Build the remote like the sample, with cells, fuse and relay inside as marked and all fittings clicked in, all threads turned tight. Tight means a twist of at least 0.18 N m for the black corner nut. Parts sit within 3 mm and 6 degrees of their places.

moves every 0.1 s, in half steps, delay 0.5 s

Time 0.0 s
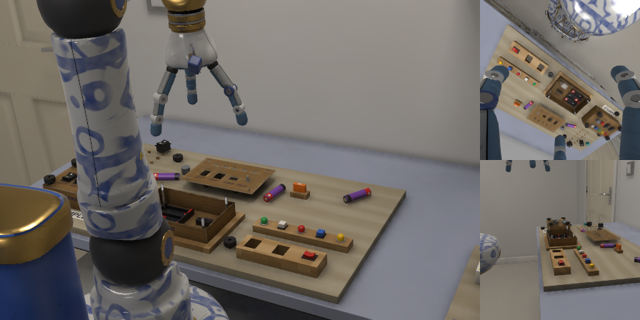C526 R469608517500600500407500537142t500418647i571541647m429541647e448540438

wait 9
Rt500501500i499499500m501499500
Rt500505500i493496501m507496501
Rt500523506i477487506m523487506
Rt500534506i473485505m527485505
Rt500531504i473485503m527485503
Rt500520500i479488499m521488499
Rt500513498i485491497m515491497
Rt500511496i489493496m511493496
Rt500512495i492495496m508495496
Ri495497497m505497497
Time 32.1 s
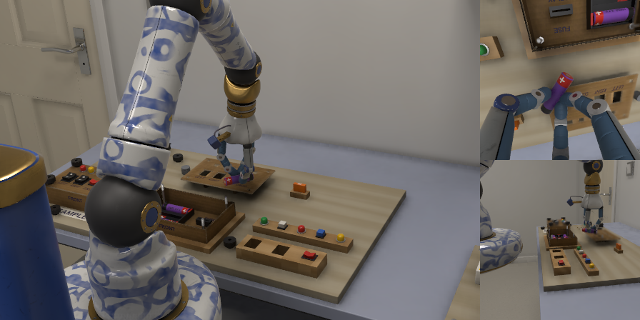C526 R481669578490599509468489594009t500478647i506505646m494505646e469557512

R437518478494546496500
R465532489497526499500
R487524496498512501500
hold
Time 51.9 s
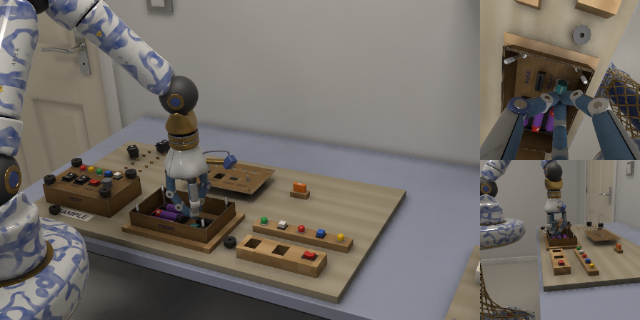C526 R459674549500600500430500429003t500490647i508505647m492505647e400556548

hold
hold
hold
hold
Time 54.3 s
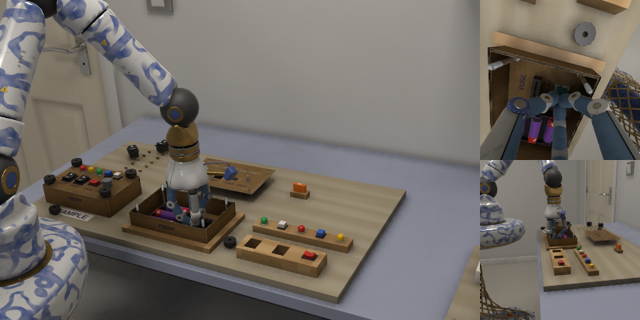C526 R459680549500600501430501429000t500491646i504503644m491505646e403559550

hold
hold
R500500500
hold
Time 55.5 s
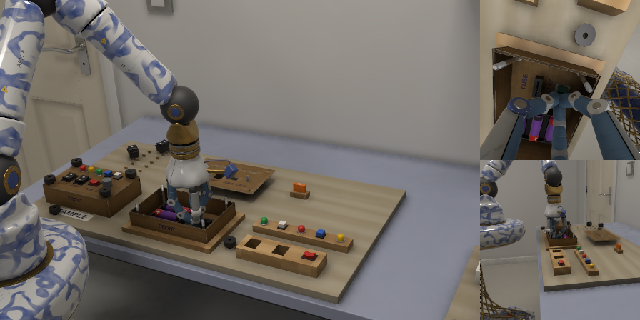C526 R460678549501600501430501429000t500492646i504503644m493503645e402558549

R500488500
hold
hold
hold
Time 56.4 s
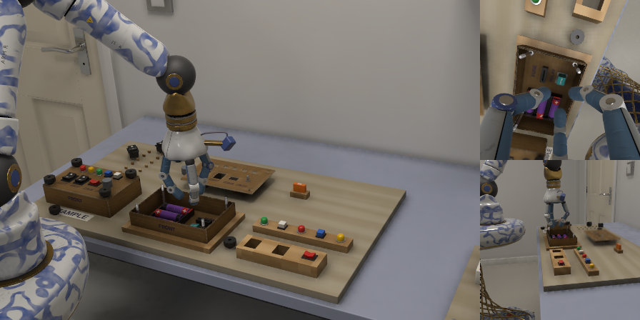C526 R460664549501600501430501429030t500477646i520511647m480512647e395552543

B500481497
hold
hold
hold
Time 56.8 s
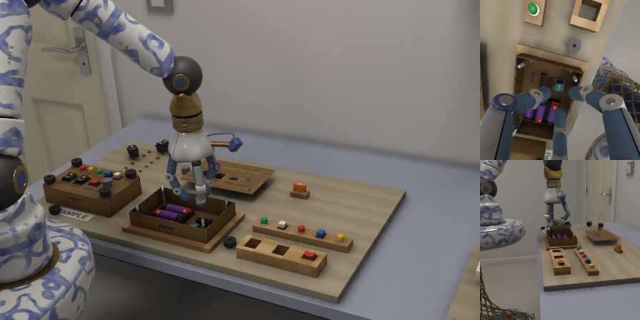C526 R465664546501600501429501429030t500477646i520511647m480512647e400552540

hold
hold
hold
R521504518501496502500
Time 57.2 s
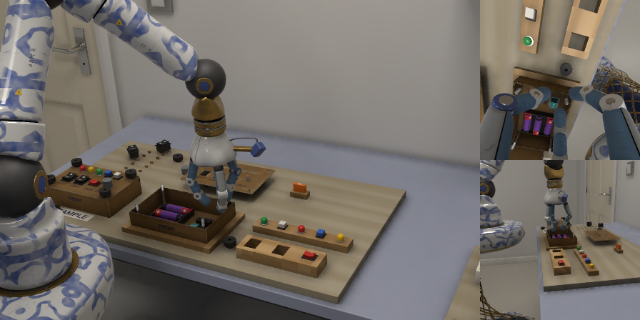C526 R474664541500600501429501430030t500477646i520511647m480512647e408552535

R546508539501492506500
R564514557502490508500
R573514565502486508500
R577514568505486509500
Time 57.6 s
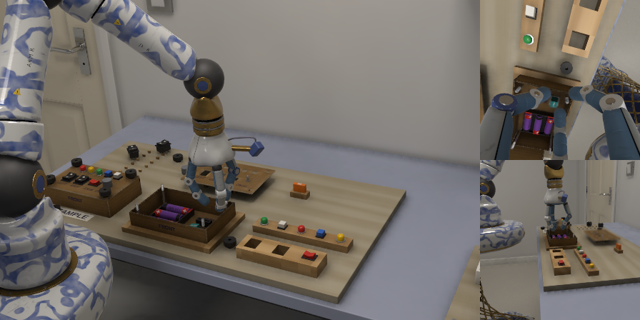C526 R473664541501600501429501430030t500477646i520511647m480512647e408552536

R578516570505486509500
R580516569505486509500
R580516569506486508500
R580516569506486508500
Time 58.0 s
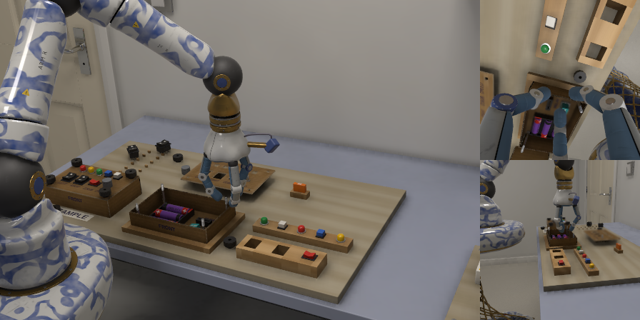C526 R481666549497600501432499426030t500477646i520511647m480512647e415558542

R577516568506488506500
R564514557505490504500
R547510541505492504500
R526504523
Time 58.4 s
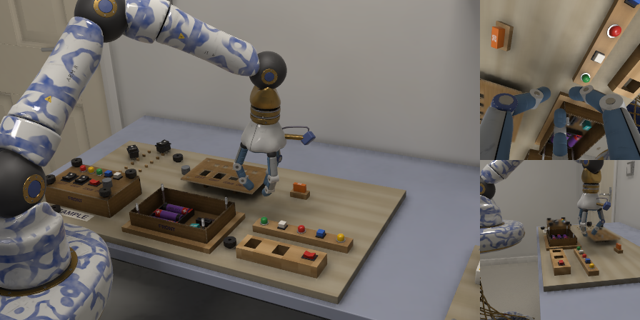C526 R498669564489599502441495419030t500477646i520511647m480512647e432573550

hold
hold
R500498500502500499500
R500502500
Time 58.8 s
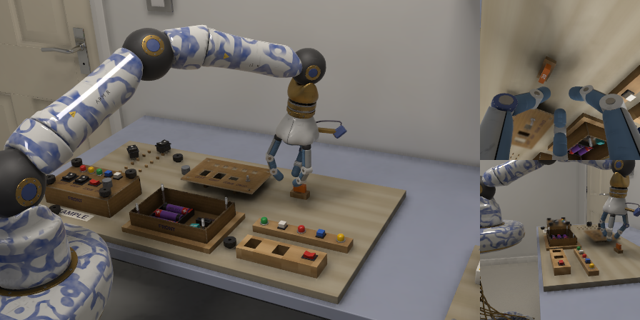C526 R513672578483598503450494414030t500477646i520511647m480512647e449593550

R502518504
R505534504500498500500
R504536503
R501526502
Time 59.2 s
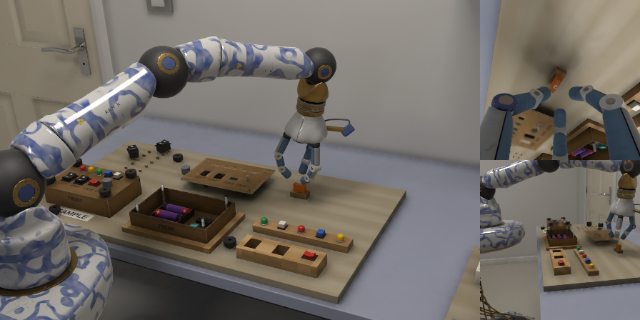C526 R516673581482598504451495413030t500477646i520511647m480512647e454599548

R500514500
hold
hold
hold
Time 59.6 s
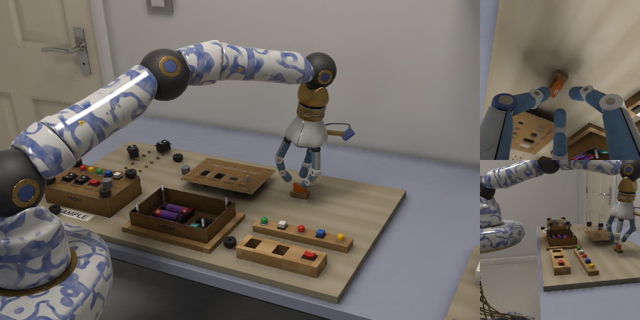C526 R517677581481598504452495413030t500477646i520511647m480512647e454601548

hold
Rt500503500i497499500m502499500
Rt500505500i495497500m504497500
hold
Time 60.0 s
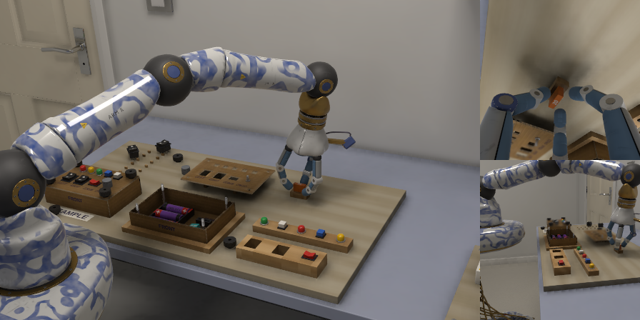C526 R517681581481598504452495412030t500477646i520511647m480512647e455603548

Rt500505500i495497500m504497500
Rt500505500i495497500m505498500
Rt500505500i495497500m505498500
Rt500505500i495497500m505498500
Rt500499500i499500500m505497500
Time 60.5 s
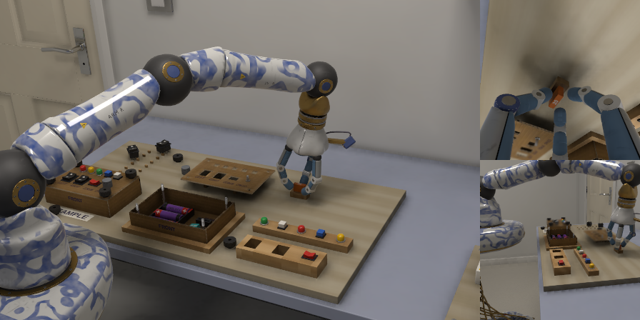C526 R517681581482598505452495412025t500479647i518510647m482511647e455603548

Ri500500499m505496499
Rm506496499
Rt500503499i497498499m502498499
Rt500507497i493495497m504497497
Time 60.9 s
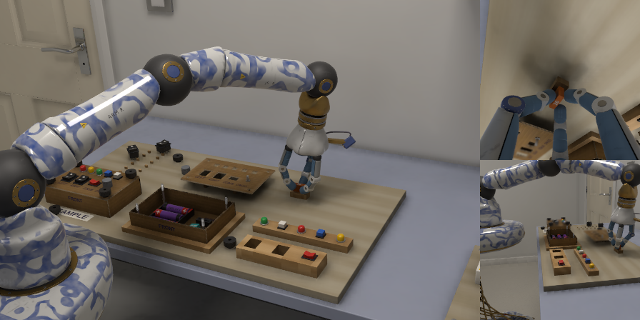C526 R517681581482598505452495412013t500485647i512507647m487508647e455603548

Rt500511496i489493495m507495495
Rt500511495i490493494m509493494
Ri493494495
R500494500m508492494
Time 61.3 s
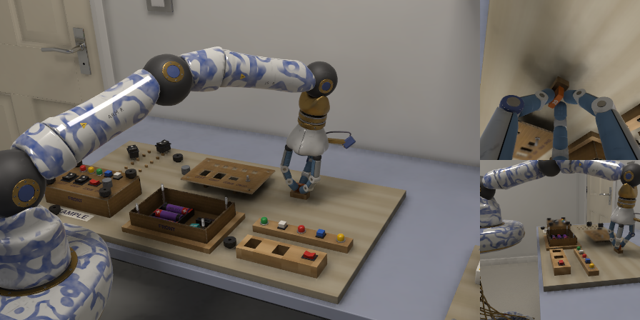C526 R517681581482598505452495412011t500483647i511507647m492506647e455603548

R500486500t500509496i494493496
R500480500
R499478498
R499486498m506492495
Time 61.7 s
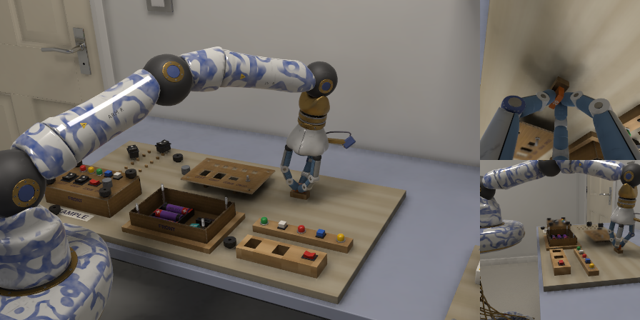C526 R517681581482598505452495412005t500485647i507506646m493506646e455603548

hold
hold
R500476500t500513493i488492491m513492491
R496452497502494499500t500524486i476485480m525485479
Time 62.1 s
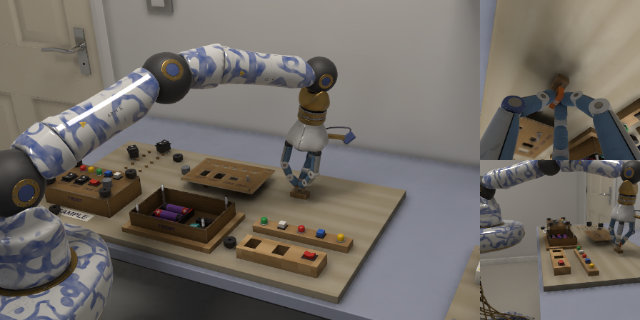C526 R517677582482598505452495412005t500485647i507505646m494505646e455602548

R483436493504472495500t500534475i465479463m535478462
R467434488508448494500t500535474i465478461m536478460
R454452481510426490500
R447476476509412486500
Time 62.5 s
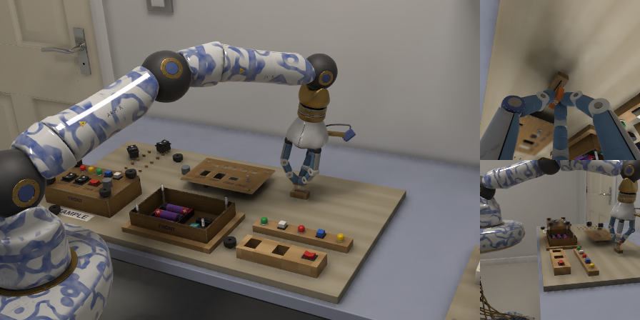C526 R517676581481598504452495412005t500485647i507505645m493505646e455601548

R442492476508406485500e433424497
R442498476507404487500t500533476e440432489
R444500475502404487500
R444500475502402487500
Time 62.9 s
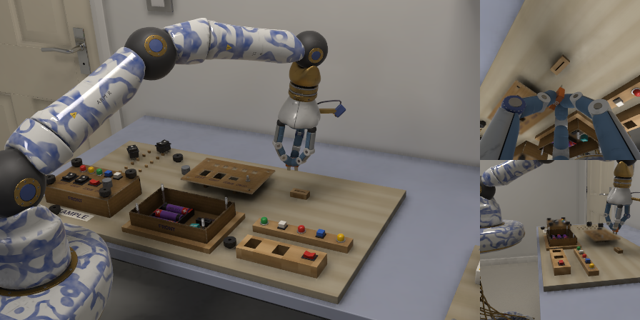C526 R512663579485599505478501403002t500487646i505505644m495505645e449590548

R442498476501402488500
R442498476499404489500
R442500476494404489500
R442500476493402490500
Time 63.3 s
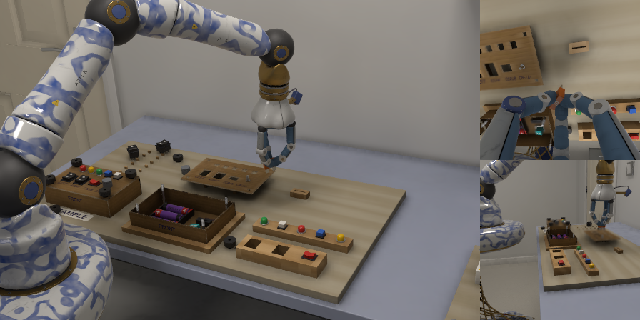C526 R500661574493600503547506412002t500487645i505506644m495505645e435572546

R442498476493404490500
R444500475491404491500
R444500475488404490500
R445502477486406491500
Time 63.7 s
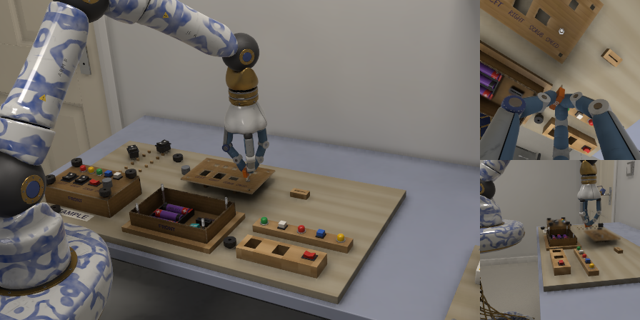C526 R488661569501600501594499467002t500487645i505505644m495505645e425559539

R448520478486414494500
R456542481486426494500
R474554489491454496500
R488554495496482500500
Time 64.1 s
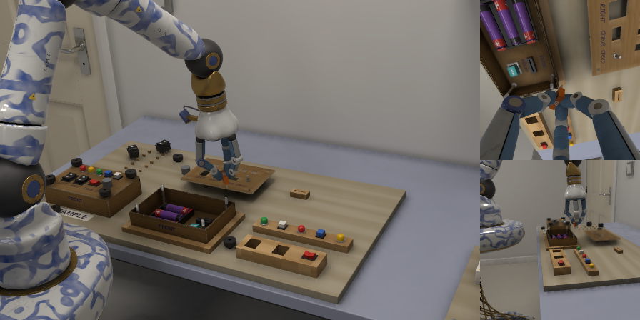C526 R476661563510600499591491540002t500487645i505505644m495505645e416551529

R497534499498496501500
hold
hold
hold
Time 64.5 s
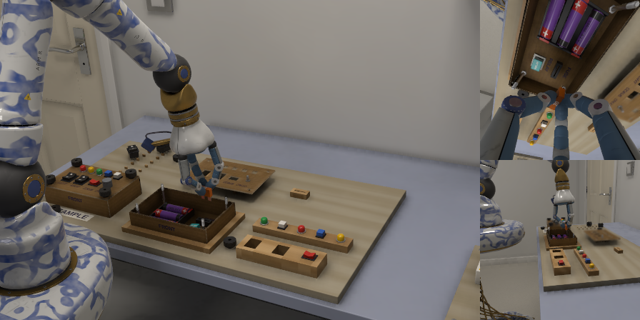C526 R465667559517599498552493585002t500487645i505505644m495505645e411547523

R504500498505498504500
R509502495509496509500
R511502494510496510500
R508502498509496509500
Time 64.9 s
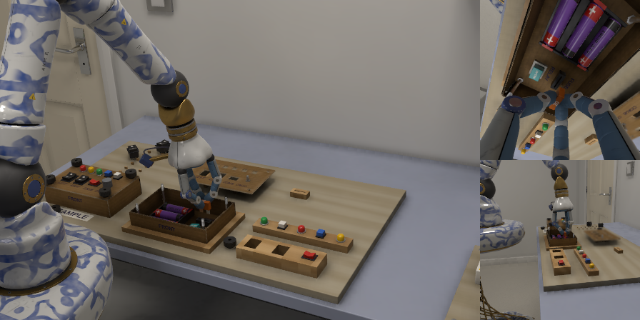C526 R465673558517599497548495587002t500487645i505505644m495505645e413549527

hold
R502500499
hold
hold
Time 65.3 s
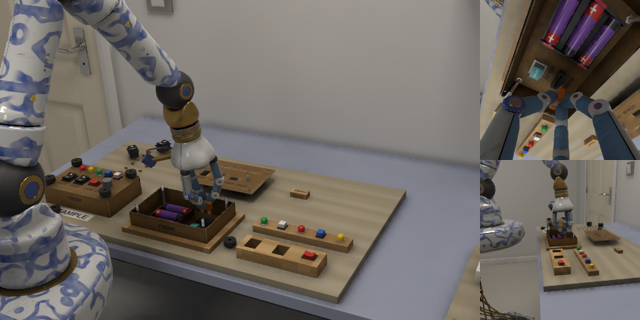C526 R466674558513599501547493588002t500487645i505505644m495505645e416549525

R502504499
R504508498
R504506498
hold
hold
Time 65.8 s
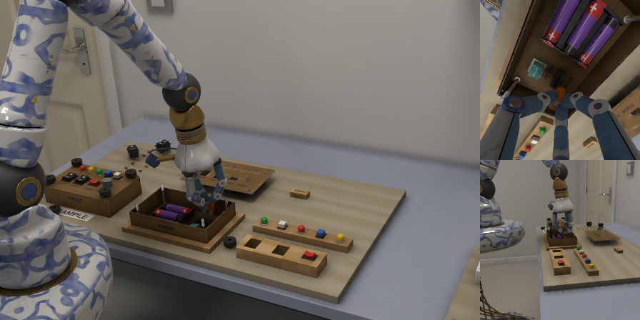C526 R466674558510599505546491588002t500487645i505505644m495505645e418549523

R502496499
R504496498
R504496498
hold
